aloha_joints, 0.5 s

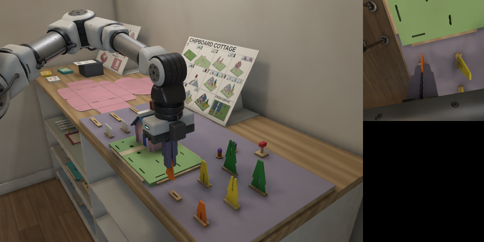R joints -41 103 92 128 81 81 3, 589 -151 98, 0 0 -100, 100 2 0, 2. Torso joints 634. Base. Camera 270 -667 481, 51 75 -42, 82 -57 -1
[-0.712, 1.793, 1.602, 2.228, 1.409, 1.407, 0.055, 0.02, 0.634, 0.000, 0.000, 0.000]

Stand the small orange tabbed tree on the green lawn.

[-1.014, 1.766, 1.594, 2.228, 1.425, 1.434, 0.352, 0.00, 0.634, 0.000, 0.000, 0.000]
